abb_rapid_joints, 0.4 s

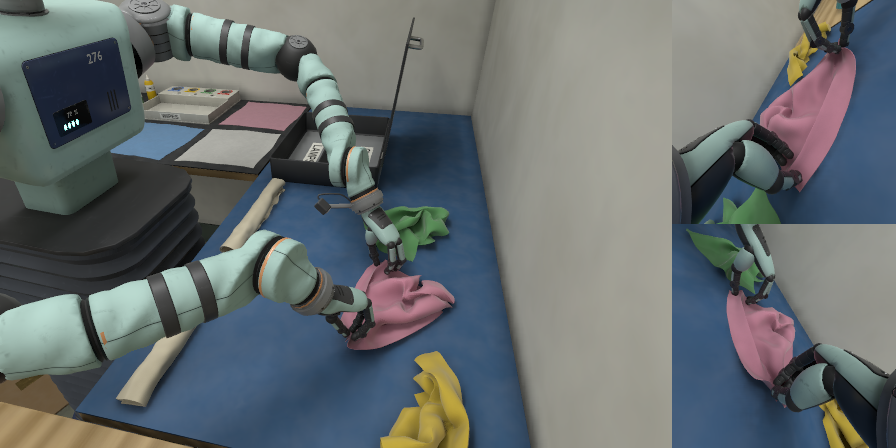R joints 53 43 -53 87 63 -59 39, 578 -133 34, 3 2 -100, 87 50 4, 0, tips 13 36 102, 17 48 104, 3 46 104. L joints 82 35 -98 74 61 -33 62, 603 60 13, 4 -3 -100, -87 50 -5, 17, tips 13 -25 105, 18 -54 106, 4 -55 105. Torso joints 256. Base. Camera 662 -528 527, -21 79 -58, 97 25 0
T_ROB_R: MoveAbsJ [52.9,42.8,-52.8,87.1,63.3,-58.8,38.9], vmax, fine, tool0;
T_ROB_R: g_MoveTo 0.0;
T_ROB_R: Set_thumb [13.4,36.5,102.5];
T_ROB_R: Set_index [17.2,47.7,103.9];
T_ROB_R: Set_middle [3.0,46.3,104.1];
T_ROB_L: MoveAbsJ [81.7,35.5,-97.7,73.8,61.4,-32.6,62.2], vmax, fine, tool0;
T_ROB_L: g_MoveTo 16.6;
T_ROB_L: Set_thumb [12.7,-25.1,104.6];
T_ROB_L: Set_index [17.8,-54.1,105.5];
T_ROB_L: Set_middle [3.7,-54.5,105.3];
Set_torso [255.9];
Set_base [0.0,0.0,0.0];

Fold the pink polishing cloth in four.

T_ROB_R: MoveAbsJ [52.9,42.7,-52.8,87.0,63.4,-58.8,38.8], vmax, fine, tool0;
T_ROB_R: Set_thumb [13.6,43.0,100.3];
T_ROB_R: Set_index [17.0,42.4,101.9];
T_ROB_R: Set_middle [3.3,44.8,103.5];
T_ROB_L: MoveAbsJ [81.7,35.2,-97.8,73.4,61.6,-32.4,61.8], vmax, fine, tool0;
T_ROB_L: g_MoveTo 3.2;
T_ROB_L: Set_thumb [13.7,-36.2,101.8];
T_ROB_L: Set_index [17.8,-46.8,103.2];
T_ROB_L: Set_middle [3.7,-50.8,103.8];
Set_base [-0.1,0.0,0.0];
